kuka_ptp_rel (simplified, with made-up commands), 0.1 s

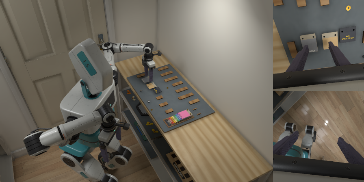R joints -10 134 46 119 -38 91 -128, 297 -225 249, 0 0 -100, 0 -100 0, 128. L joints 84 124 -74 117 98 -98 42, 190 557 74, 0 0 -100, 74 -67 1, 65. Torso joints 243. Base. Camera 726 -838 1308, -31 67 -68, 92 39 -3

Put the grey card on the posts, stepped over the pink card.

L: PTP_REL {A1 0.00, A2 1.40, A3 -1.77, A4 -0.28, A5 -0.70, A6 1.52, A7 -1.84}
